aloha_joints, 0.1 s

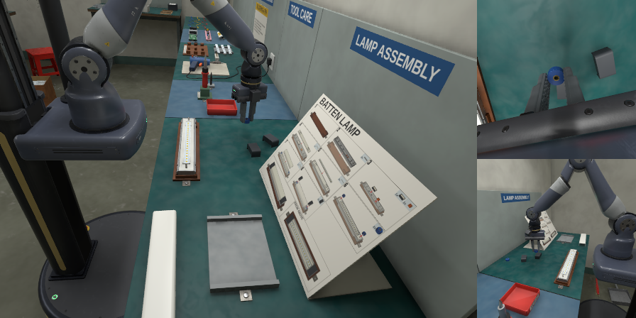R joints -10 45 87 0 48 -102, 521 78 100, 1 -1 -100, 93 37 0, 23. Torso joints 536. Base. Camera 348 -779 527, 15 81 -57, 99 -12 9
[-0.169, 0.782, 1.521, -0.008, 0.832, -1.773, 0.21, 0.536, 0.000, 0.000, 0.000]

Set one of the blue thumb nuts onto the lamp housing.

[-0.243, 0.710, 1.669, -0.007, 0.755, -2.057, 0.00, 0.536, 0.000, 0.000, 0.000]
